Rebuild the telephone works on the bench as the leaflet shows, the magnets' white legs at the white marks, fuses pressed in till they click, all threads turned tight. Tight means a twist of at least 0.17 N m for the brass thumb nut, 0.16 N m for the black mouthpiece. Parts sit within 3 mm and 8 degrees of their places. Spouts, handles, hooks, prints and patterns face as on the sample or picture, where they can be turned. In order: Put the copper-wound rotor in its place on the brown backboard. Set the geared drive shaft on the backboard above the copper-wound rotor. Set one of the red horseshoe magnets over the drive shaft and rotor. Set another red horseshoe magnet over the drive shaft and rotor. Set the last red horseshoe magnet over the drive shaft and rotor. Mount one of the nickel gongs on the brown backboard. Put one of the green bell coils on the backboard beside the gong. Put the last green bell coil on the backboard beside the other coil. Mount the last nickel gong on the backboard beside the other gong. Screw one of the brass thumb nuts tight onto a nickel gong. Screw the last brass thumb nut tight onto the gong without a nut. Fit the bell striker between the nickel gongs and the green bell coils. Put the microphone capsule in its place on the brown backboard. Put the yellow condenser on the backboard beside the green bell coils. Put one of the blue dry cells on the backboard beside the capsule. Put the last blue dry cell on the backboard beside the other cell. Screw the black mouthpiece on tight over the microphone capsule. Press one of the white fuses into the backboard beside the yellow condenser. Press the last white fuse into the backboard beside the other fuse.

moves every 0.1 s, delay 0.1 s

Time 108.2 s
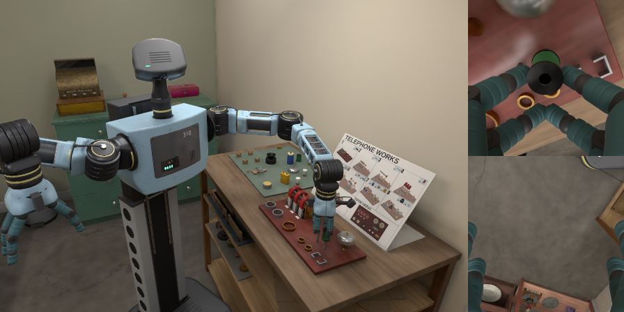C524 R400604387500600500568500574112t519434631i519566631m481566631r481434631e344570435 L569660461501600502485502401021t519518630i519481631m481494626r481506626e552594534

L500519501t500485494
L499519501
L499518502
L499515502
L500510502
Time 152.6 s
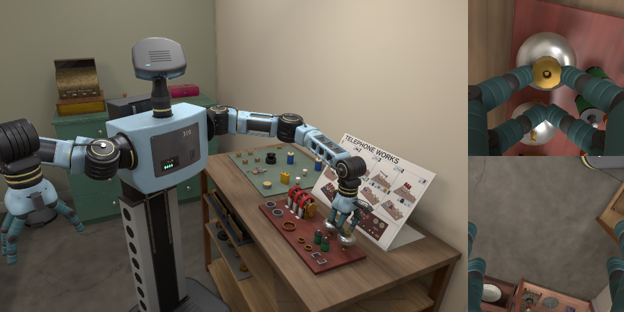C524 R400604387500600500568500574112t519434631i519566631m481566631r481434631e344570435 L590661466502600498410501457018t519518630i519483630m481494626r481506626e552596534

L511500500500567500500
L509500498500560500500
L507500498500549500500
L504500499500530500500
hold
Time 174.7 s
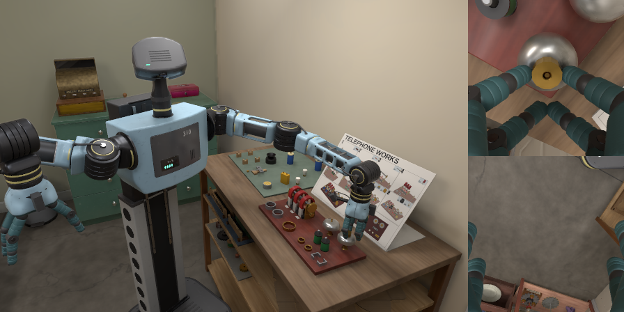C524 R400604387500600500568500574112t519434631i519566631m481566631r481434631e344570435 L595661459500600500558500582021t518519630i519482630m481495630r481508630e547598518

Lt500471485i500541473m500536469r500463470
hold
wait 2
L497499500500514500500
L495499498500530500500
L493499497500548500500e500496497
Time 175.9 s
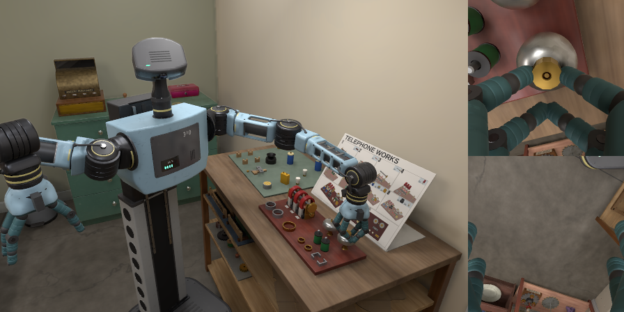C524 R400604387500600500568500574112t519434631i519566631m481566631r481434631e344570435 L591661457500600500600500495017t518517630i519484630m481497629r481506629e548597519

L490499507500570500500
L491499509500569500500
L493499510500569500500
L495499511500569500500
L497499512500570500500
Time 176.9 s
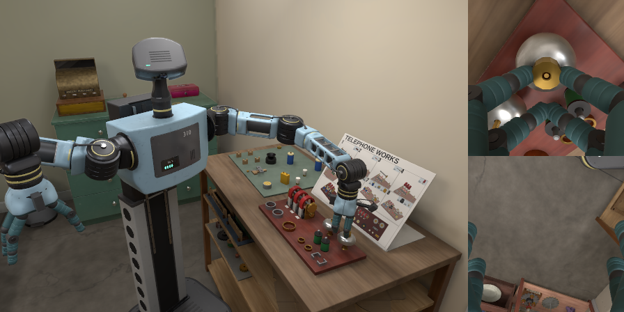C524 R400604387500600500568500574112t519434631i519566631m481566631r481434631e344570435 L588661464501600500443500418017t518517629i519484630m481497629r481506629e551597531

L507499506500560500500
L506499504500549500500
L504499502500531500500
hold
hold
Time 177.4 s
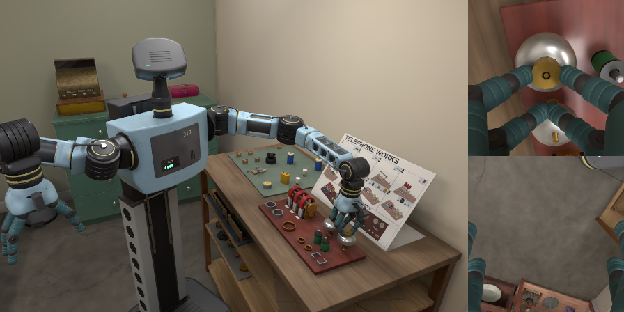C524 R400604387500600500568500574112t519434631i519566631m481566631r481434631e344570435 L591661466500600500402500478018t519517629i519483630m481497629r481506629e551597532

L499499501
hold
Lt500473486i500541472
L499499501500502500500
L501499501500511500500
L502499501500520500500
L503499500499527500500
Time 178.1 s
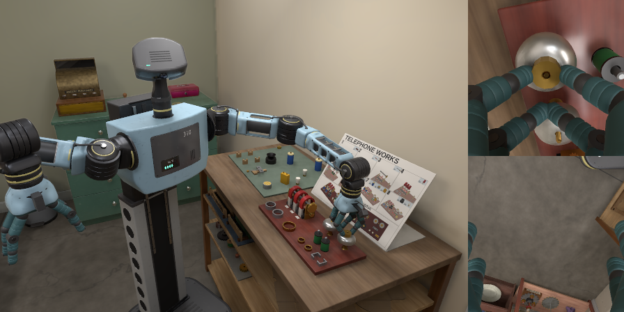C524 R400604387500600500568500574112t519434631i519566631m481566631r481434631e344570435 L591661466500600501402500483017t520517629i519484630m481497629r481506629e551597532

L503499500499527500500
L502499500500520500500
hold
L499499500500504500500
hold
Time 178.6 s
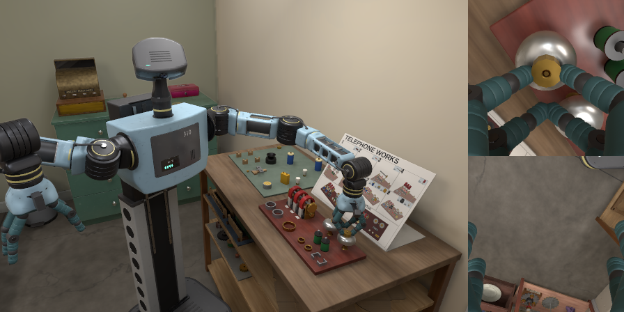C524 R400604387500600500568500574112t519434631i519566631m481566631r481434631e344570435 L592661467500600501401500514017t520517629i519484630m481497629r481506629e551597531

hold
Lt499480491i501533481m500528479r500471480
Lt500493498i500512496m500511495r500489495
Lt500501500i500499500m500499500r500501500
Lt500503500i500497500m500497500r500503500
Lt500505500i500496500m500495500r500505500
Lt500508501i500493500m500484501r500513501
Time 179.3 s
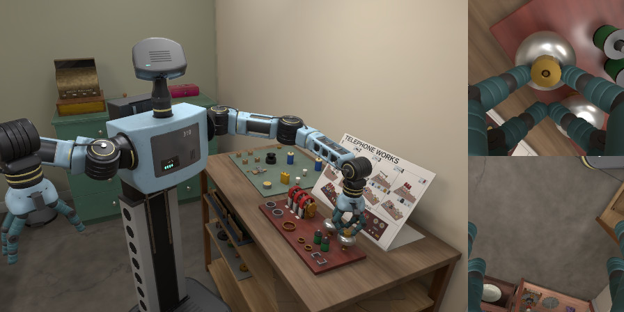C524 R400604387500600500568500574112t519434631i519566631m481566631r481434631e344570435 L592661467500600500401500515023t519519630i519480631m481494630r481509630e551597531

Lt500507501i500493500m500484501r500513501
Lt499502501i500496500r500511501
Lt499498500i500501500m500493500
Lr500503500
Lm500498500
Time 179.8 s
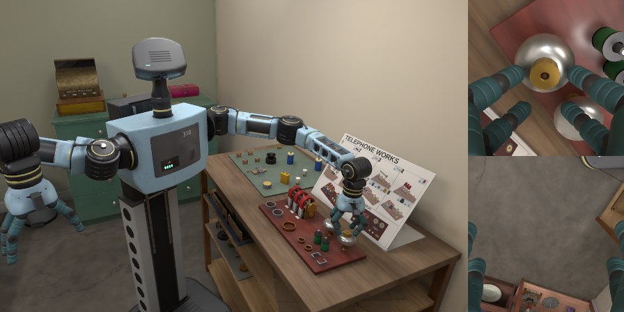C524 R400604387500600500568500574112t519434631i519566631m481566631r481434631e344570435 L592661466500600500401500515033t518524631i519475631m481478631r481522631e551597531

hold
hold
L500493503
L500487508
L503481520
L506479533
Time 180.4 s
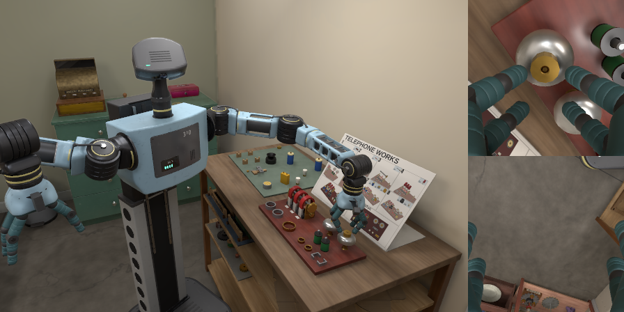C524 R400604387500600500568500574112t519434631i519566631m481566631r481434631e344570435 L592659468500600500401500515030t518523631i519477631m481477631r481523631e551597532

L508477544
L509476550e505488543
L509479550e501488540
L508483545
L506493534
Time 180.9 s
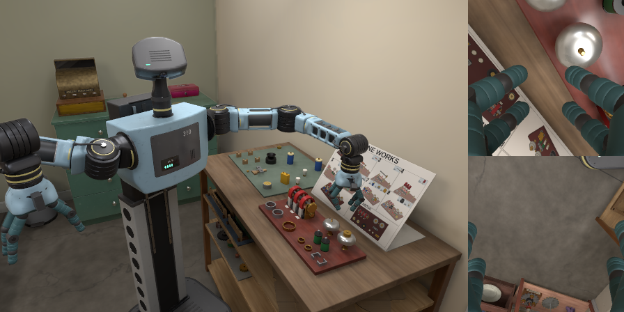C524 R400604387500600500568500574112t519434631i519566631m481566631r481434631e344570435 L595649487501600500401501515030t518523631i519477631m481477631r481523631e553592549

L504500523
L502504512
hold
hold
hold
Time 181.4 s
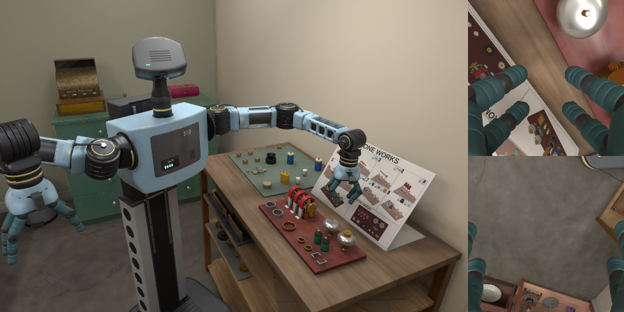C524 R400604387500600500568500574112t519434631i519566631m481566631r481434631e344570435 L597649494500600500401500515030t518523631i519477631m481477631r481523631e552591557

B499501501
B492504506
B480511516
B466519527
B455524536
B450526539
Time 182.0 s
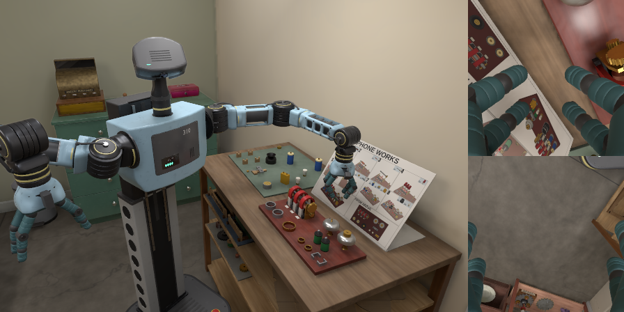C524 R403605392500600501564499576112t519434631i519566631m481566631r481434631e344570440 L595649508500600501401500511030t518523631i519477631m481477631r481523631e547591570

B452525538
B460522532
B472516523
B487508511
hold
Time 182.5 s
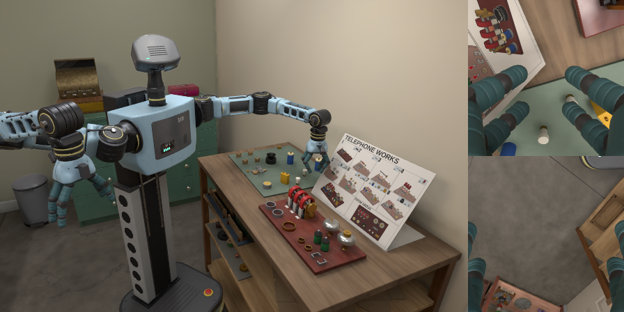C524 R408604416500600500555500584112t519434631i519566631m481566631r481434631e345570453 L584649554500600500400500498030t518523631i519477631m481477631r481523631e531591607

hold
hold
hold
hold
hold
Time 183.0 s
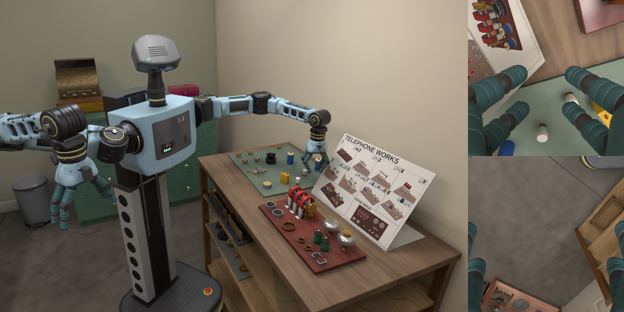C524 R409605415499600500554500584112t519434631i519566631m481566631r481434631e345570453 L585649554500600500400500498030t518523631i519477631m481477631r481523631e530591608

hold
hold
hold
hold
hold
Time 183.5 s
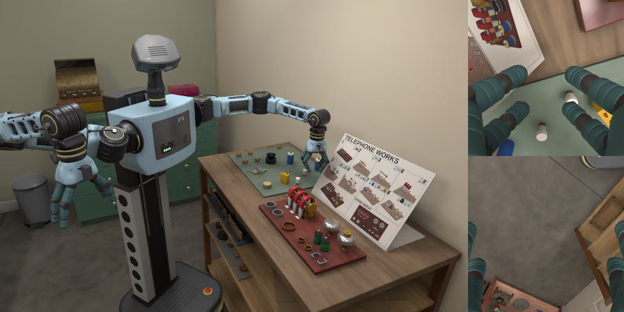C524 R409604415500600500554500584112t519434631i519566631m481566631r481434631e345570453 L585649554500600500400500498030t518523631i519477631m481477631r481523631e530591608

L498500509500497500500
L497500518500494500500t500502500i500498500m500498500r500502500
L495501533500488500500
L493502545500484500500r500502500
L491503555500480500500
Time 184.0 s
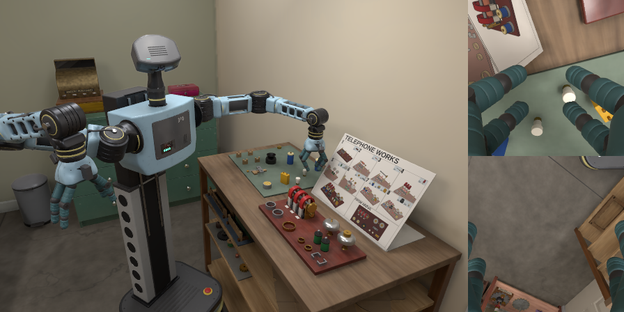C524 R409604415500600500554500584112t519434631i519566631m481566631r481434631e345570453 L584649560500600500400500492033t518524631i519476631m481476631r481524631e528592613

L490504560500478500500
L490504562500477500500
L490505562500477500500
L490504562500478501500
L490504562500478501500
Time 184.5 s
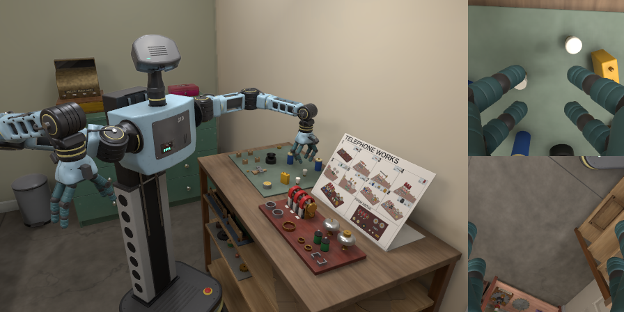C524 R409604416500600500554500584112t519434631i519566631m481566631r481434631e345570453 L579651585501600500408501460034t518525631i519475631m481475631r481525631e517592631

L491504562500477501500
L490504562500477500500
L490504562501477500500
L490504562501477500500
L490504561501477500500
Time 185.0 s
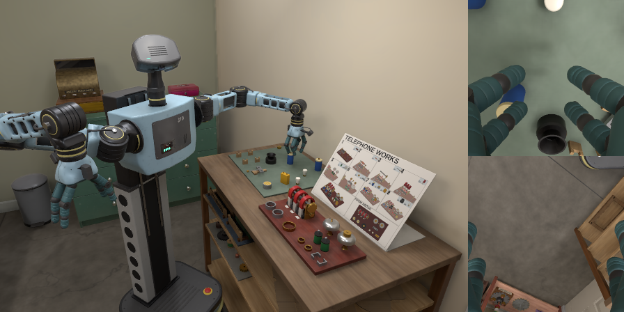C524 R409604416500600500554500584112t519434631i519566631m481566631r481434631e345570453 L574653613500600499428500431034t518525631i519475631m481475631r481525631e504593643

L490504562500477500500e477501515
L490505562500478500500e479503512
Re500503499 L490505562500478500500e482503509
L490504562501477500500e485501506
L490504562501477500500e489500504
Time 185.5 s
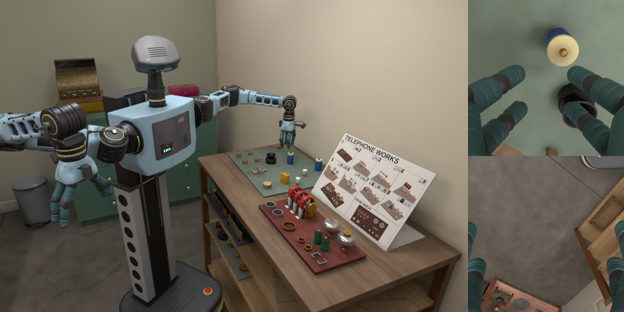C524 R409604416500600500554500584112t519434631i519566631m481566631r481434631e346571453 L569655640500600499456499410034t518525631i519475631m481475631r481525631e494593649

L490505562501477500500e492501503
L491506561501478500500
L491509559501478500500
L491514555501479500500
L493522547501482500500
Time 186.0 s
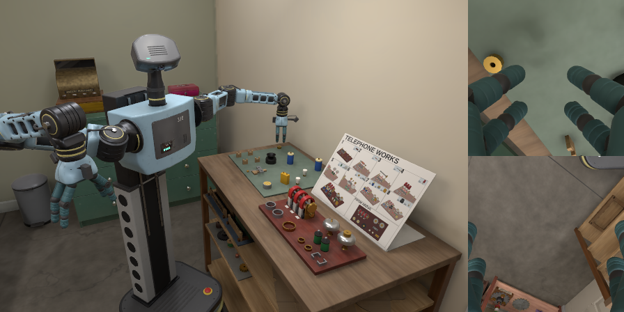C524 R409604416500600500554500584112t519434631i519566631m481566631r481434631e345570453 L564658667500600499490499401034t518525631i519475631m481475631r481525631e491593650

L495528538501486500500
L497529525501492499500
L499524513501496499500
L499515504
hold
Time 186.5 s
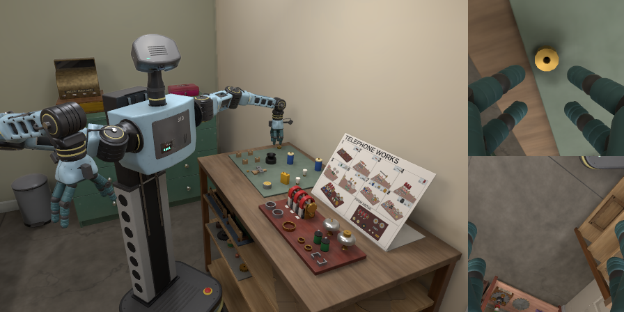C524 R409604416500600500554500584112t519434631i519566631m481566631r481434631e345570453 L561669682500600499509499400034t518525631i519475631m481475631r481525631e497595647

hold
hold
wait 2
L500499499
L500500498
L500500498
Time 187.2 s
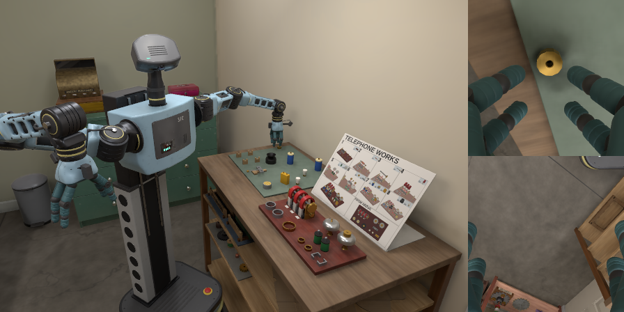C524 R409604416500600500554500584112t519434631i519566631m481566631r481434631e345570453 L561671683500600500510500400034t518525631i519475631m481475631r481525631e497595647

hold
hold
hold
L500501499
L500504498
L500508498
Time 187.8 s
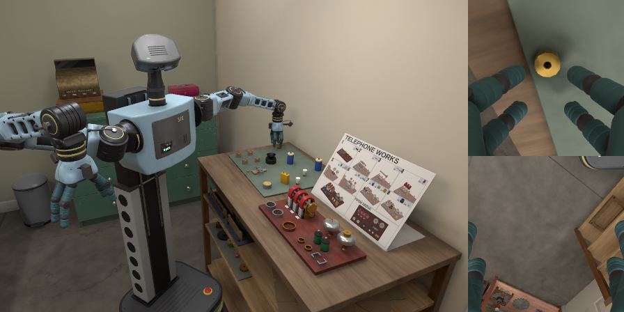C524 R409604416500600500554500584112t519434631i519566631m481566631r481434631e345570453 L562671682500600500510500400034t518525631i519475631m481475631r481525631e497595647

L500511499
L500512500
L500511499
L499507500
L499503500
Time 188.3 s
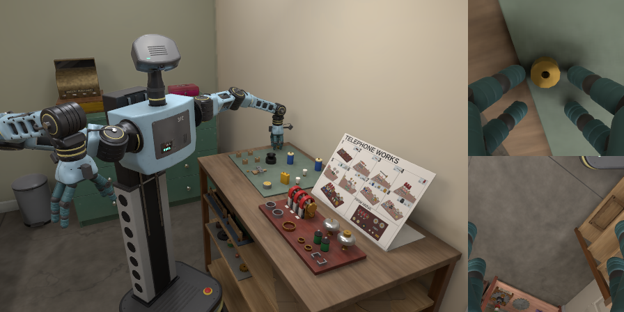C524 R409604416500600500554500584112t519434631i519566631m481566631r481434631e345570453 L562676682500600500510500400034t518525631i519475631m481475631r481525631e500596645

hold
Lt500495500i500505500m500505500r500495500
Lt500497500i500503500m500503500r500497500
Lt500492498i500513496m500514496r500486496
Lt500486495i500523491m500523491r500476491
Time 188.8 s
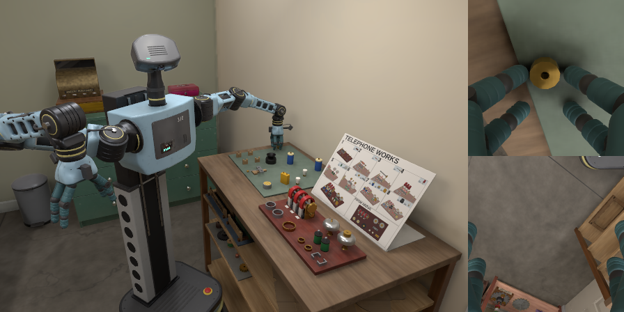C524 R409604416500600500554500584112t519434631i519566631m481566631r481434631e345570453 L562677682500600499510499400028t518522631i519478631m481478631r481524631e500596645

Lt500489497i500519494m500518494r500481494
Lt500491498i500514496m500510497r500489497
Lt500490498i500514496m500503500
Lt500488496i500517494m500506498r500494498
Lt500487496i500519493m500508497r500492497
Lt500486495i500521491m500509496r500491496
L500499499t500485495i500522491m500510496r500490496
L499493496t500485494i500523490m500511495r500489495
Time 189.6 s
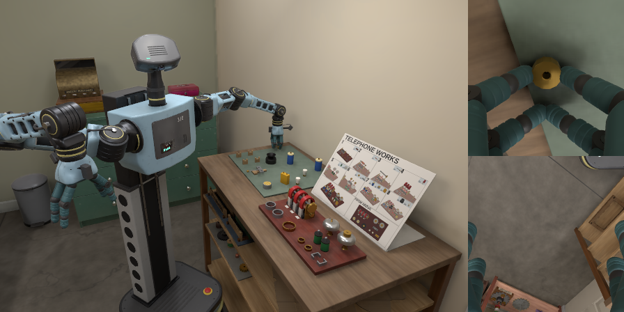C524 R409604416500600500554500584112t519434631i519566631m481566631r481434631e345570453 L562677682500600500510500400019t518517630i519483630m481494626r481506626e500596645

L499485491t500484494i500524489m500512494r500488494
L498478478e477498513
L497473465
L497470454
L496468449
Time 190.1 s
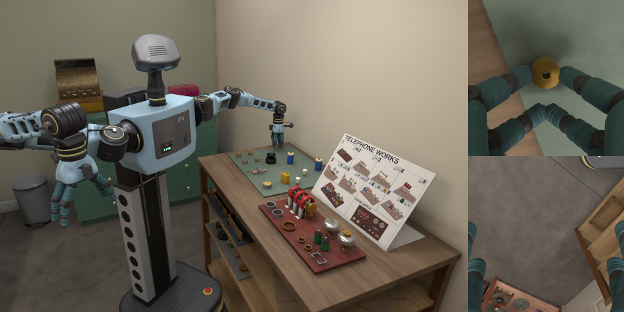C524 R409604416500600500554500584112t519434631i519566631m481566631r481434631e345570453 L562671675500600500510500400018t518517630i519482630m481494627r481506627e493595649

L496468446
L496469445
L496469444
L496470445e498499502
L496472447e502502499
